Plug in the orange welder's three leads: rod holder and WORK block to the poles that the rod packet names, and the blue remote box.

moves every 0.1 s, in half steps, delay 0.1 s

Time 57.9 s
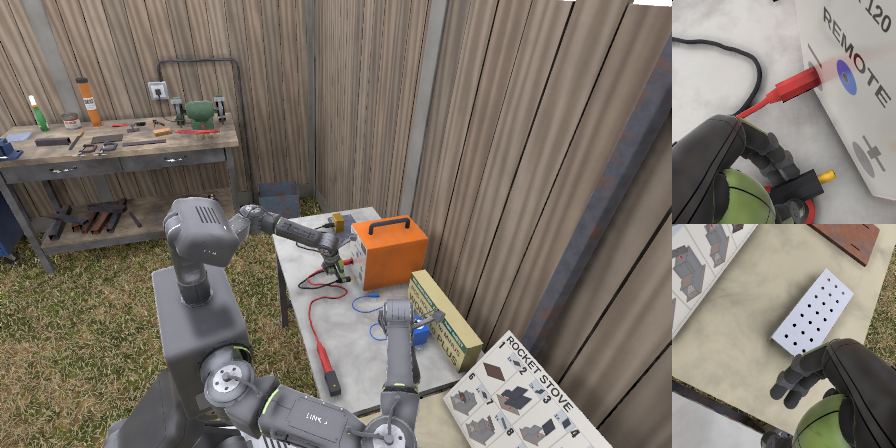C534 R548714389498592539523538410027t514525624i524568626m506567625r490540566l478539559e525664321 L514747518540588475529463412015t515467624i524437625m506437625r490457556l478458551e428682523

L519496506
L515496504
L508496501
hold
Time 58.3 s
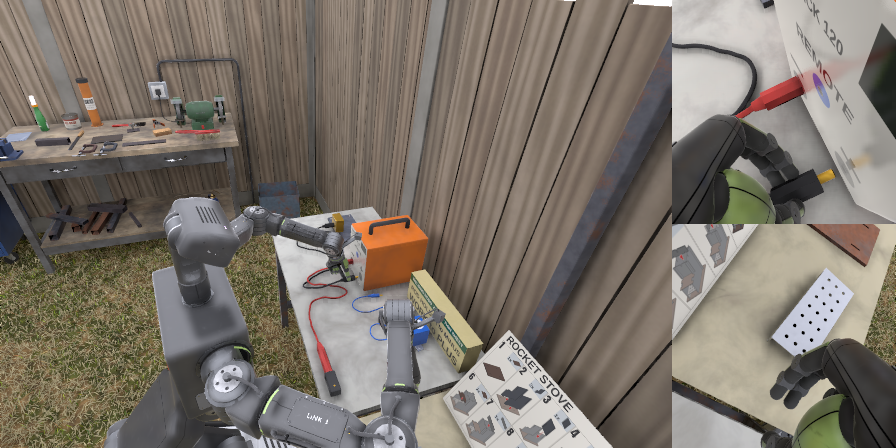C534 R549714389498592539523538410027t514525624i524568626m506567625r490540566l478539559e525664321 L518747519540588476529463412015t515468624i523437625m505437625r490457556l478458551e431683522

hold
hold
L500498502
L505498503500502498500
L506498503501504496500
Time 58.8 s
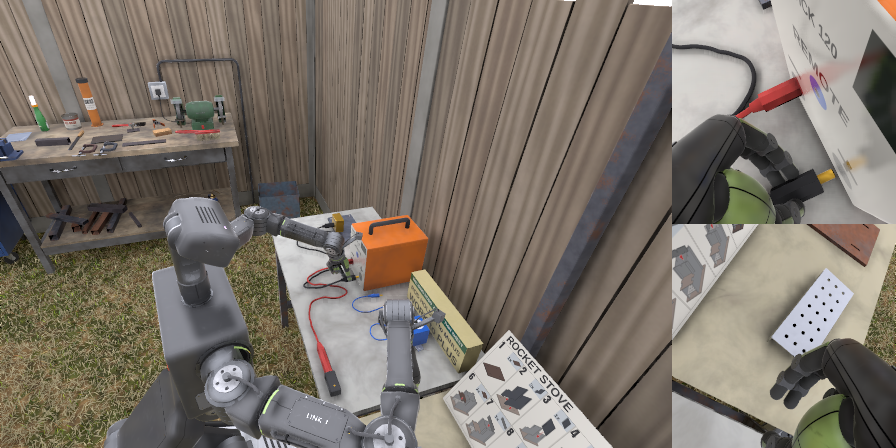C534 R549714389498592539523538410027t514525624i524568626m506567625r490540566l478539559e525664321 L518747520540588476529463412015t515468624i523437625m505437625r490457556l478458551e432683522

L508498503
L508498503
L510498503
L510496503
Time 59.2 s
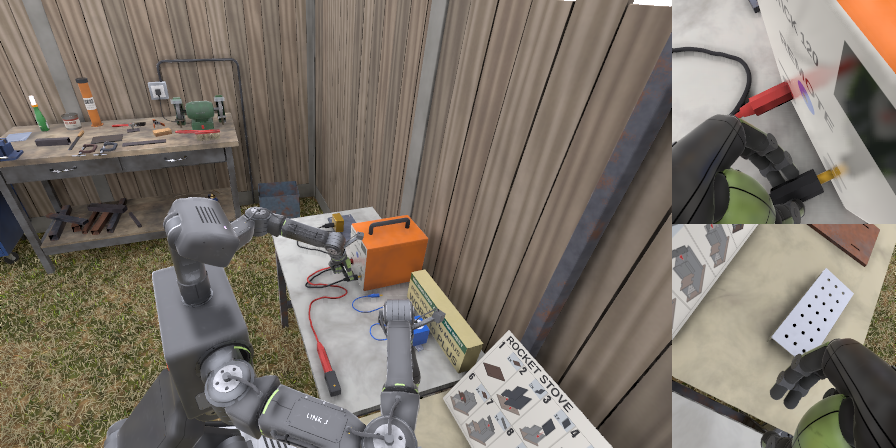C534 R549714389498592539523538410027t514525624i524568626m506567625r490540566l478539559e525664321 L521747520541588476527463411015t515468624i523437625m505437625r490457556l478458551e433683521

L510496503
L513496504
L498498498500500500500
L497496496
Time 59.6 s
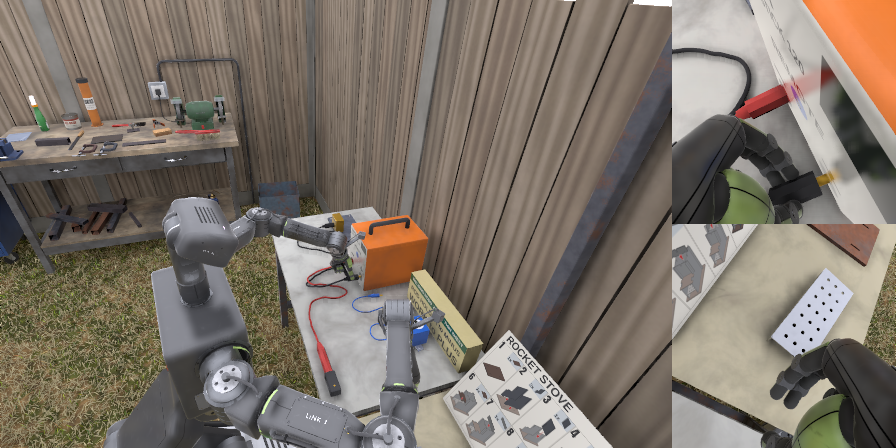C534 R548714389498592539523538410027t514525624i524568626m506567625r490540566l478539559e525664321 L522747521541588476527463411015t513468624i523438625m505437625r490457556l478458551e434683520

hold
L500496500500500498500
hold
hold
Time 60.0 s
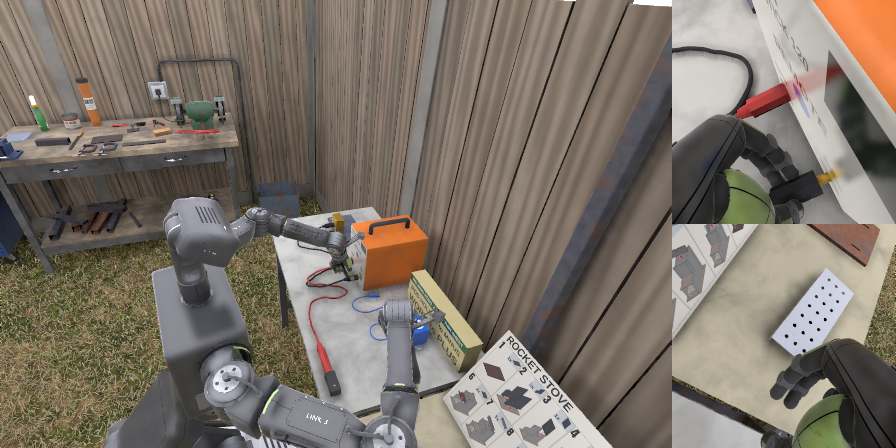C534 R549714389498592539523538410027t514525624i524568626m506567625r490540566l478539559e525664321 L521747521541588476527463411015t514468624i523438625m505437625r490457556l478458551e434683521

L506496499
L512496500t506465483i498519492m500518491
L518494500500500498500t506462481i498521491m500519490
L524494499t507462481
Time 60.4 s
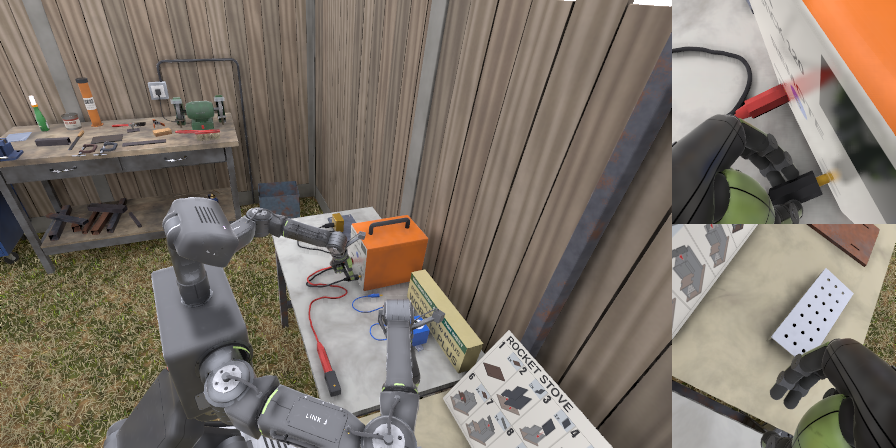C534 R548714389498592539523538410027t514525624i524568626m506567625r490540566l478539559e525664321 L522747521541588476527463411015t513467624i523438625m506437625r490457556l478458551e434683520

L524494495499502496500
L525490493t508462480i496519492
L529490492
L531490492501504494500
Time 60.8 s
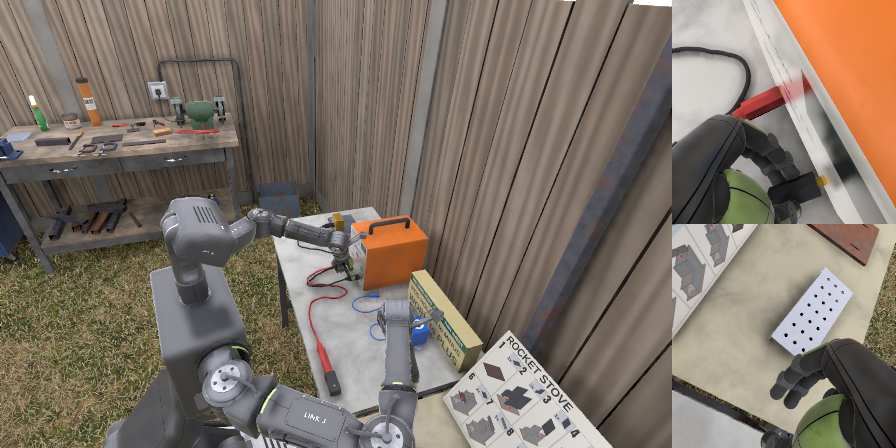C534 R548714389498592539523538410027t514525624i524568626m506567625r490540566l478539559e525664321 L523747522541588476528463411014t511467624i523438625m506437625r490457556l478458551e436684519

hold
L527492492
L527492492
hold
Lt510461479i499523491m499522490
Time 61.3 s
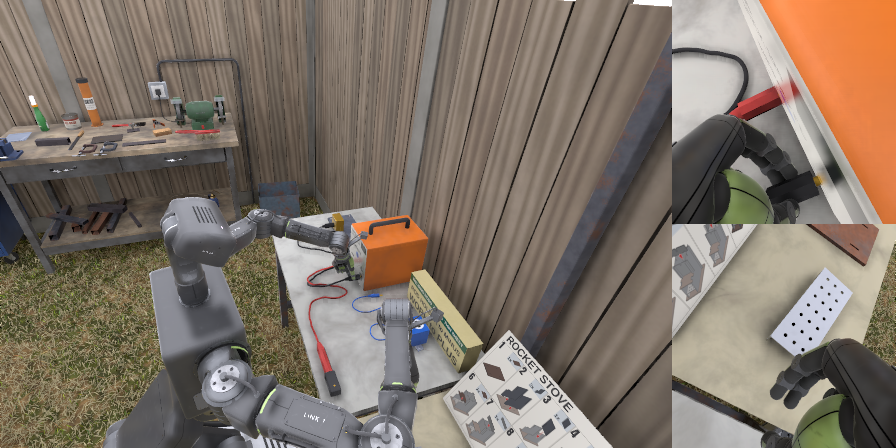C534 R548714389498592539523538410027t514525624i524568626m506567625r490540566l478539559e525664321 L524747521541588476527463411014t511466623i522437625m506436625r490457556l478458551e437684519

L527490490t510459476i499524490m499523488
Lt510458476i498524490
L529490490
Li492520491
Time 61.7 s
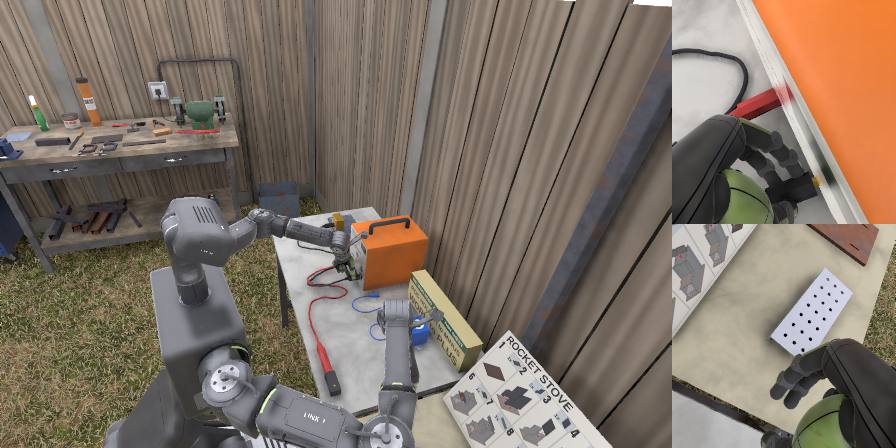C534 R548714389498592539523538410027t514525624i524568626m506567625r490540566l478539559e525664321 L524747522541588476528463411012t509465623i528440624m502436625r490457556l478458551e437684519

hold
hold
hold
L524496487
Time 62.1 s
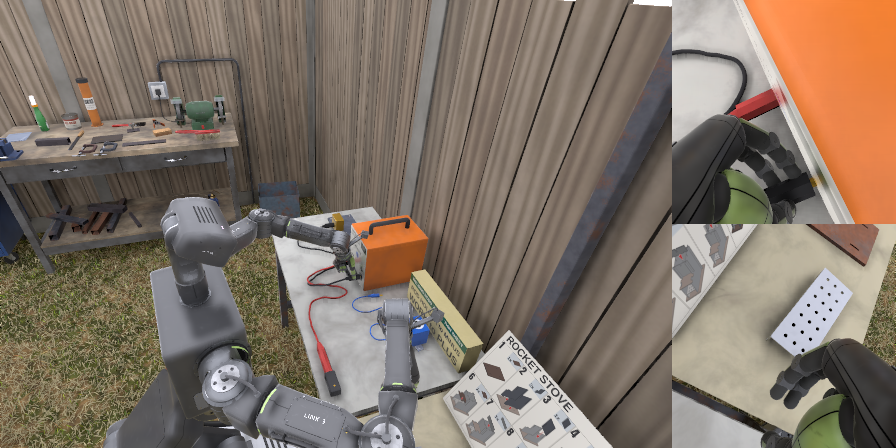C534 R548714389498592539523538410027t514525624i524568626m506567625r490540566l478539559e525664321 L525746521541588476527463411013t508465623i525439625m501435625r490457556l478458551e437684519

L528496486
hold
Li495523490
L522494487
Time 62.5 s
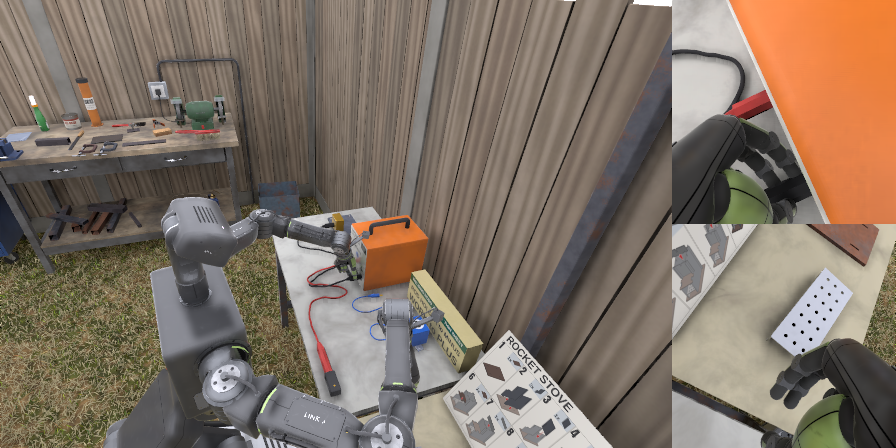C534 R548714389498592539523538410027t514525624i524568626m506567625r490540566l478539559e525664321 L526746521541588476527463411013t509464623i525438625m501435625r490457556l478458551e438684518

hold
L520494487
L513494490499504496500
L503496494
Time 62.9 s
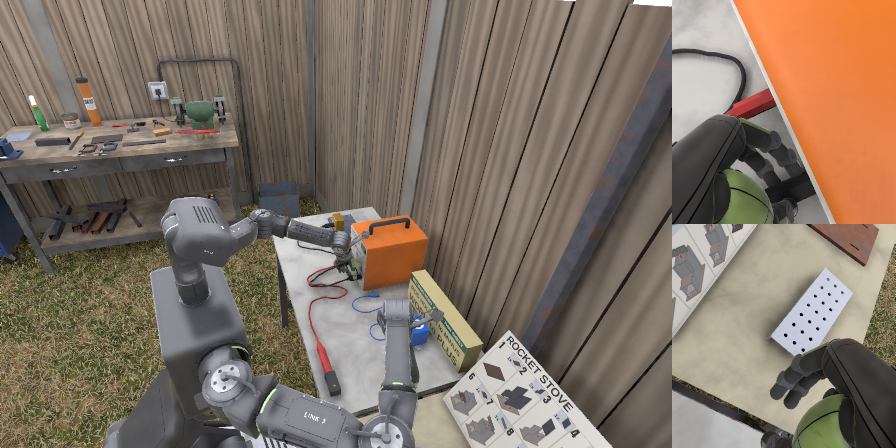C534 R548714389498592539523538410027t514525624i524568626m506567625r490540566l478539559e525664321 L525746521541588476528463411013t510465623i528438625m501435625r490457556l478458551e438684518

L497496496500502498500
L492496497
L492496497500502500500
hold
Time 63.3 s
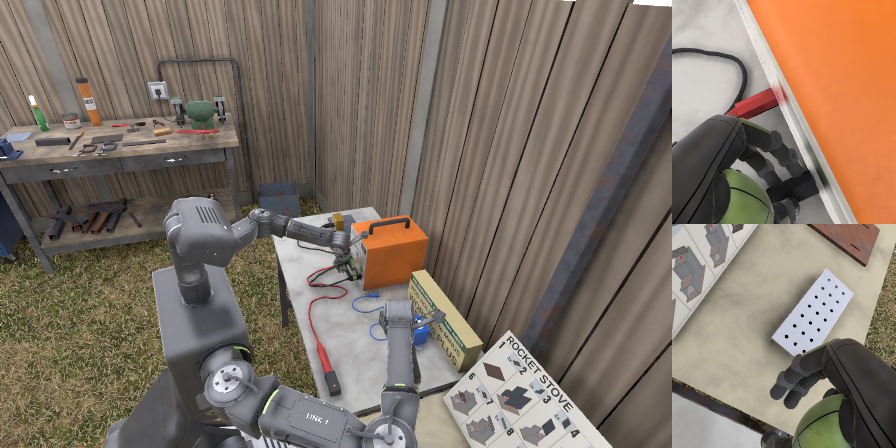C534 R549714389498592539523538410027t514525624i524568626m506567625r490540566l478539559e525664321 L525746521542588476527463411013t512465623i529438625m502436625r490457556l478458551e436684519

Li492521491
hold
Lt506467484i493517494m503519491
Lt502488497i497505499m502506498
Lt500501500i501499500m499499500
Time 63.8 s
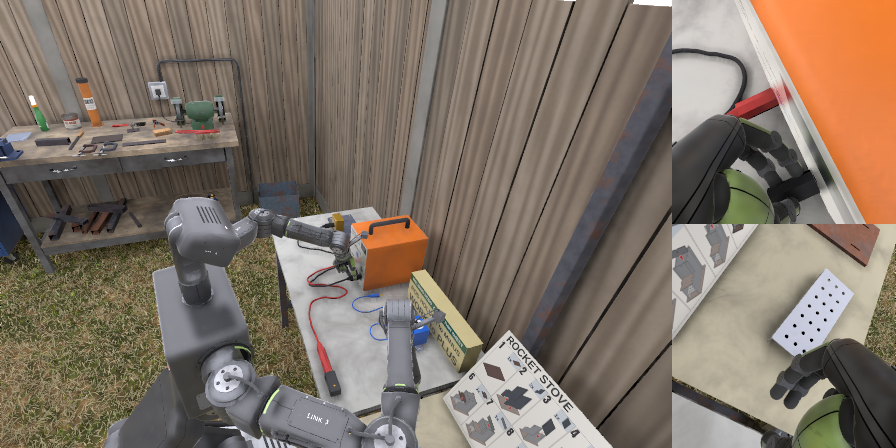C534 R549714389498592539523538410027t514525624i524568626m506567625r490540566l478539559e525664321 L525746521542588476527463411013t512465623i528438625m503436625r490457556l478458551e436684520

L492496499t500503500i502498500m499497500
L490494499t499505499i502496499m499496499
L482482502t501511500i499491499m501491499r500502504l500500503
L476472503t502510501i497494500m502494500l500501503
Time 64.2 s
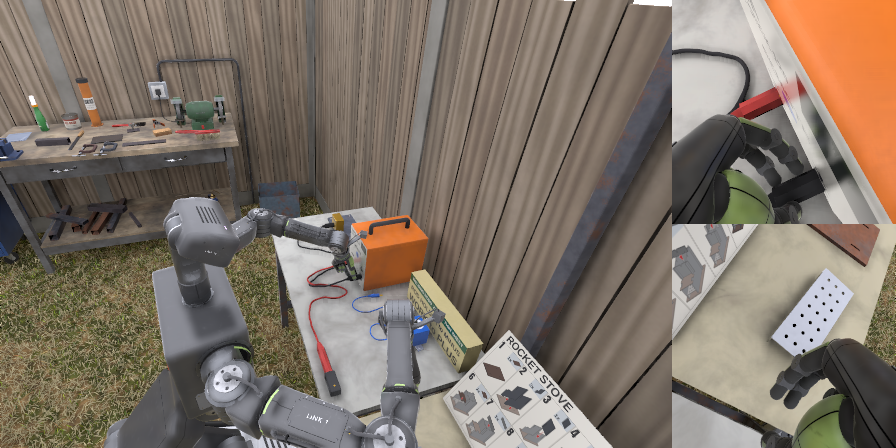C534 R549714389498592539523538410027t514525624i524568626m506567625r490540566l478539559e525664321 L523746521541588476527463411021t512470623i530434625m502432625r490457556l478458551e435684520

L473468506t503506501i496497501m503499500r500502507l501502506
L472472504i496500501r500500504
L482480502m502502500r500500504l500500503
Li498500500l500500502
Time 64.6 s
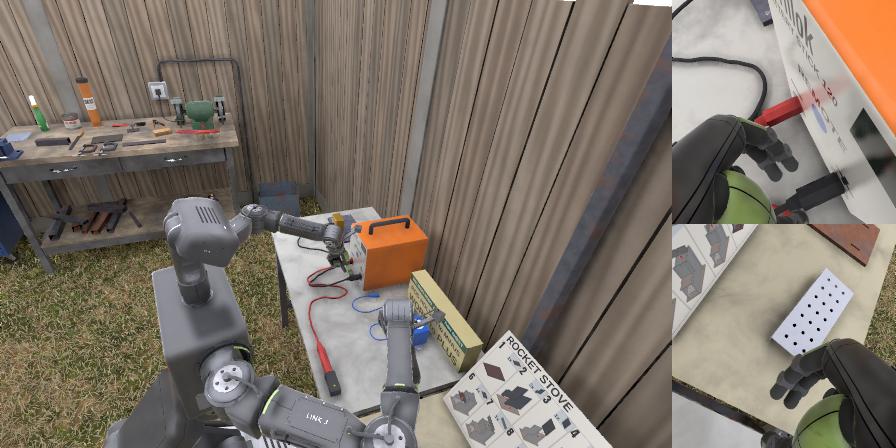C534 R548714389498592539523538410027t514525624i524568626m506567625r490540566l478539559e525664321 L518740522541588476527463411033t515478624i525429625m505428625r490459563l479460557e430681523

Lr500500502
hold
Lr500501501l500501501
Lr500501501
L489498491502500502500t500512500i500488500m500488500e496490503
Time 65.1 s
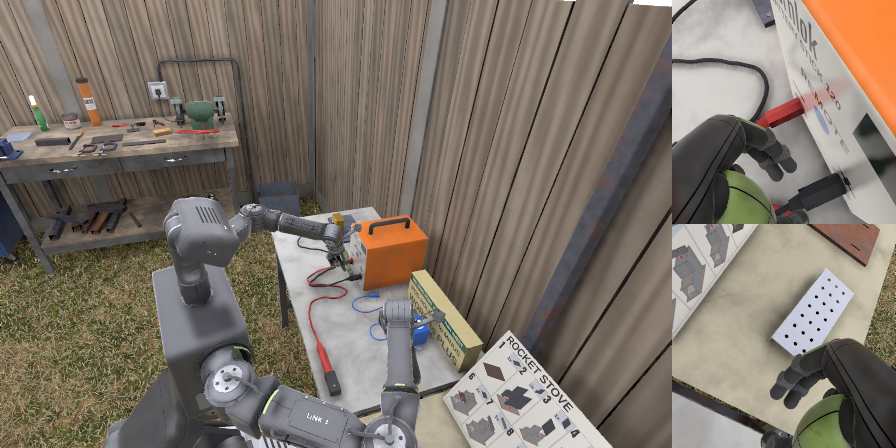C534 R549714389498592539523538410027t514525624i524568626m506567625r490540566l478539559e525664321 L518739522541588476527463411033t515477624i524429625m506429625r490459565l479461559e429681523

L477496477505502503500t500524500i500476500m500476500
L462492455507506507500t500533499i500467499m500467500
L447488435512508511500
L455486409514510514500
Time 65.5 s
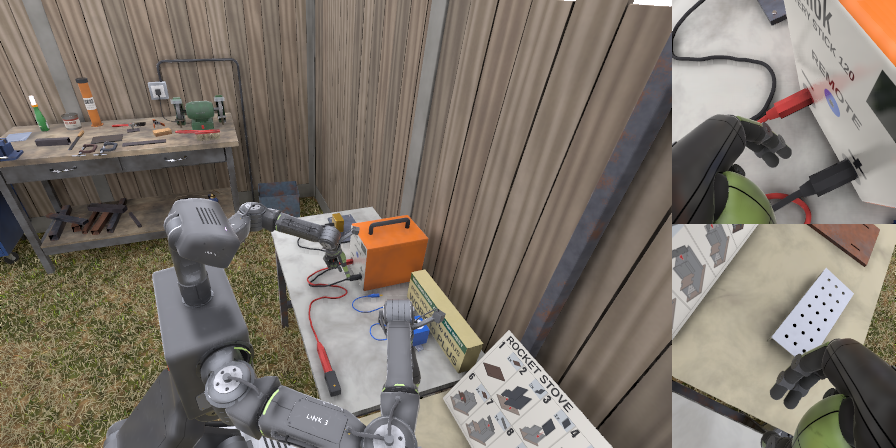C534 R549714389498592539523538410027t514525624i524568626m506567625r490540566l478539559e525664321 L513739517539590478526466410079t515500625i524405626m506406626r490460566l478461559e428679524

L485482387516512516500
L524480382519514520500e608488449
L564478392521514521500e633482423
L596482431521514521500e627484410
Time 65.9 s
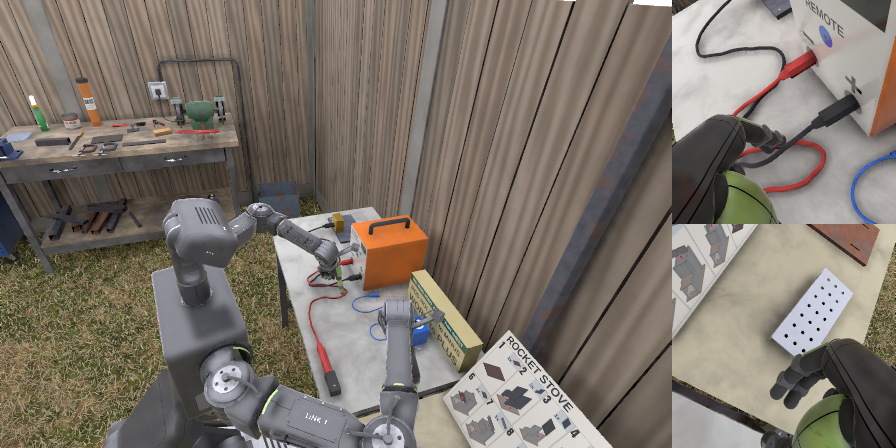C534 R548714389498592539523538410027t514525624i524568626m506567625r490540566l478539559e525664321 L510736496526595486521480404096t515512623i524396625m506394626r490460566l478461559e439678519

L616490480521514519500e606488407
L609504512516512514500e582492416
L584526521511508509500
L551540517507504505500
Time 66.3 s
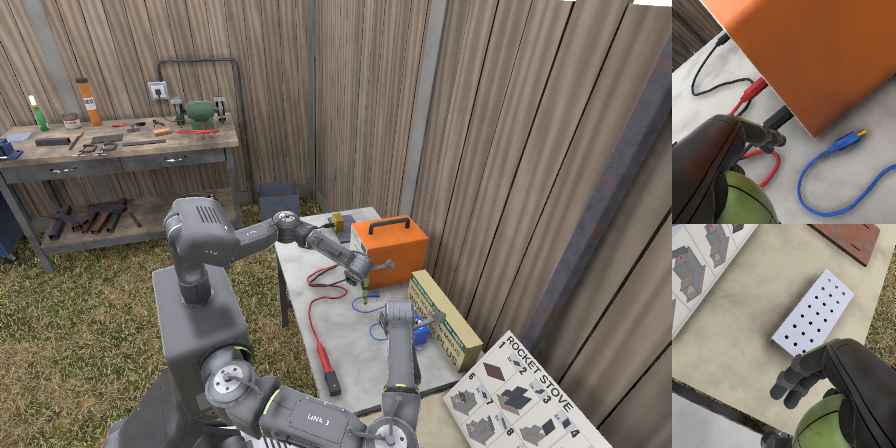C534 R549714389498592539523538410027t514525624i524568626m506567625r490540566l478539559e525664321 L532735489511599498514497401096t515512623i524396625m506394625r490460566l478461559e463675500

L520542511
L503534506
hold
hold
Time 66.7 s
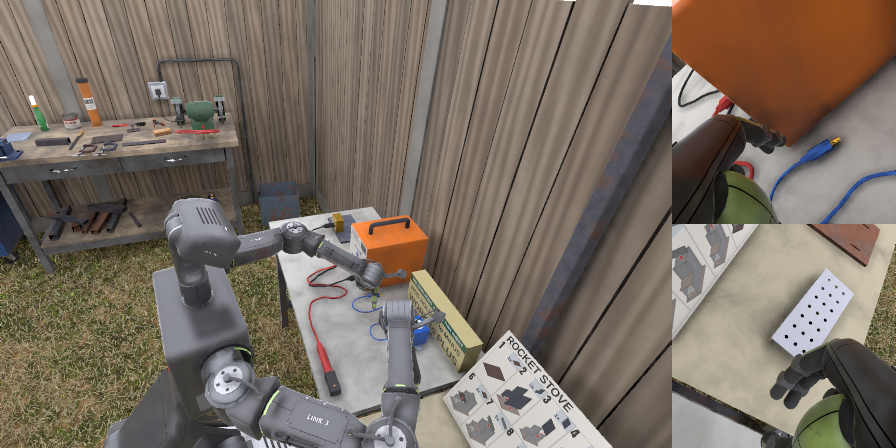C534 R549714389498592539523538410027t514525624i524568626m506567625r490540566l478539559e525664321 L539743491508600501512500401096t515512623i524396625m506394625r490460566l478461559e468679493

hold
L501506510t500484502i500512501m500512500
L507512519
L511516525500502498500t500486501i500511500m500511500
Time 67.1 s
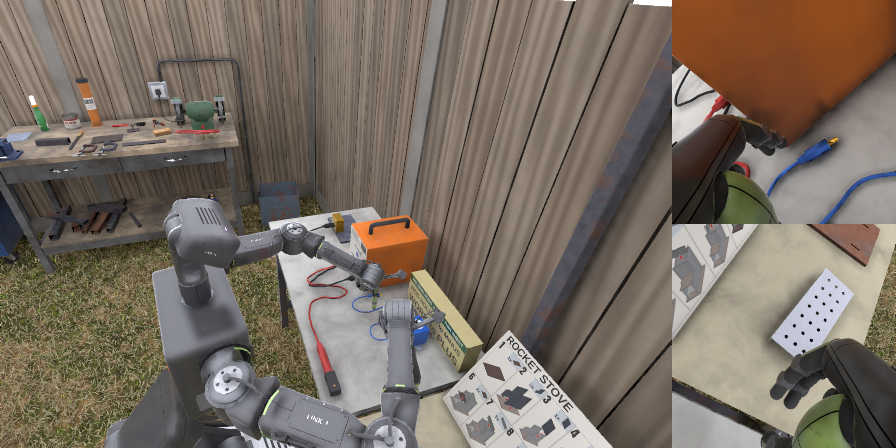C534 R549714389498592539523538410027t514525624i524568626m506567625r490540566l478539559e525664321 L539745492508600501512500401088t515504625i524403626m506400626r490460566l478461559e468680493

L511514525t500491499i500508499m500512499
L511514523t500498500i500500499m500503500
L511514521t501480499i500510500m500511499r500500498l501499498
L509516521t500496500i500502500m500502500r500500501l501500500
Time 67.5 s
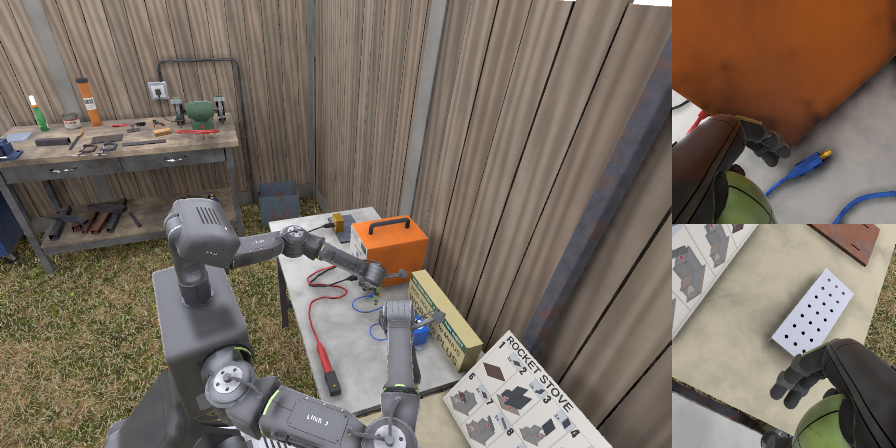C534 R549714389498592539523538410027t514525624i524568626m506567625r490540566l478539559e525664321 L542748497509600501511500401067t515493625i524411625m506411625r490460566l478461559e468682492

L507518519t501479497i499511500m500511499r500500499l500500499
L504520518t500508500i500499500m500499501r500500501l500500501
L500524514i500499500
L497524510m500493501
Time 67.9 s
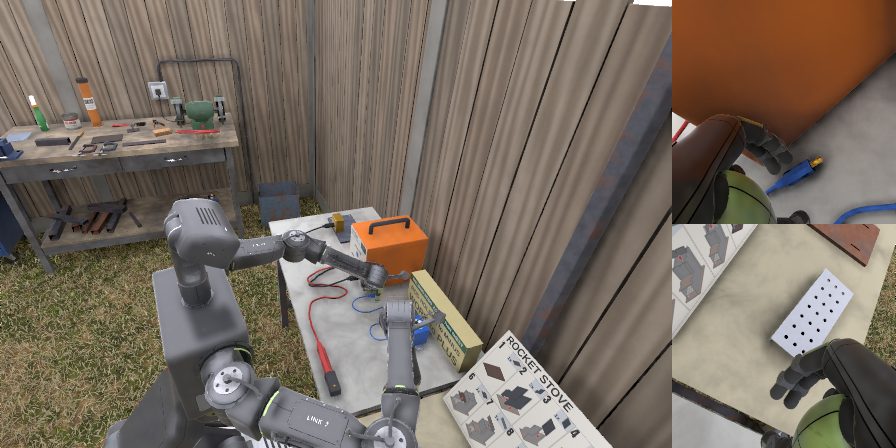C534 R549714389498592539523538410027t514525624i524568626m506567625r490540566l478539559e525664321 L544753500509600501511500401048t516482624i523418626m506420625r490460565l479461559e469685489

L495522511m500494500
Lt500501500
L495506509m500494499
hold
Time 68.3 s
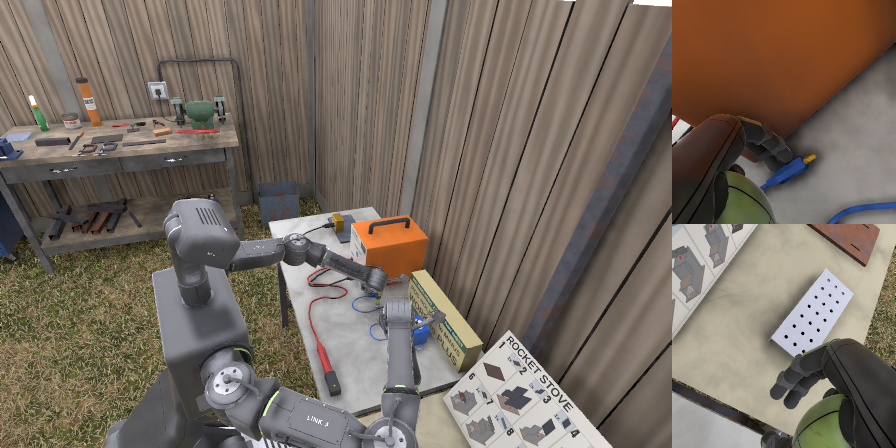C534 R549714389498592539523538410027t514525624i524568626m506567625r490540566l478539559e525664321 L545756500509600502510501401059t515491625i523416625m507417626r490460566l479461559e470687488

hold
hold
L493502509m499496500
L493506509
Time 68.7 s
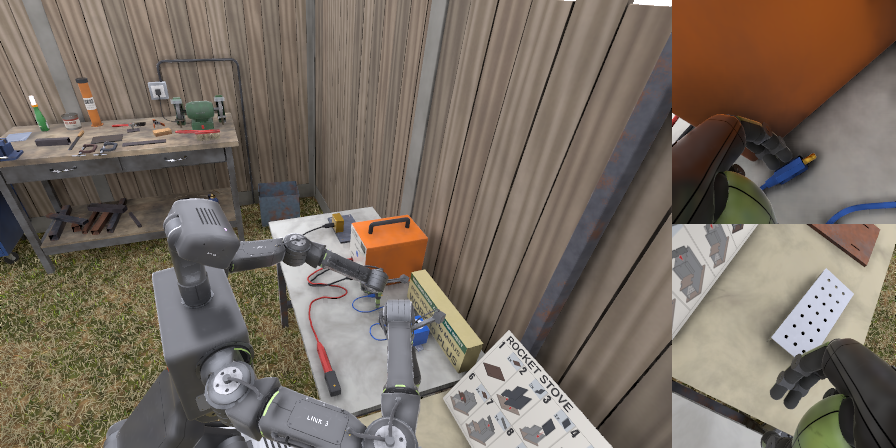C534 R549714389498592539523538410027t514525624i524568626m506567625r490540566l478539559e525664321 L545757501509600502511501401060t515491625i523416625m507415625r490460566l479461559e470688487

L493508511
L493508511
L496498501500500500500
hold
